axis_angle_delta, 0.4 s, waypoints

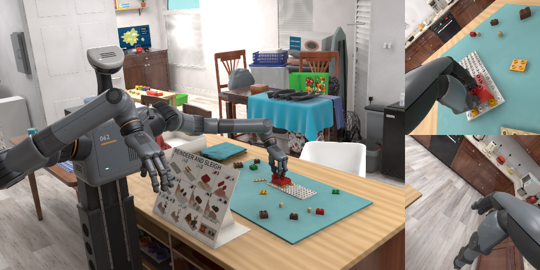R 494 -104 409, 0 0 -100, 100 0 0, 96, tips 17 -13 122, 29 106 123, 6 107 125, -18 107 121. L 182 742 61, 5 -6 -100, -100 7 -5, 10, tips 16 -33 123, 25 -59 125, 6 -60 123, -14 -43 56. Base. Camera 1435 -650 862, -76 58 -30, 63 77 -8

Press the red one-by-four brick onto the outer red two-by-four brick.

right position: 0.1 0.1 -0.1; rotation: -0.92 0.39 0.08 0.1
left rotation: -0.94 0.14 -0.31 1.5; gripper: 0.0; thumb: 0.5 -2.8 -1.1; index: -0.1 1.6 -0.6; middle: 0.0 1.1 -0.5; ring: 0.0 0.0 0.0
base: 0.0 0.0 0.0
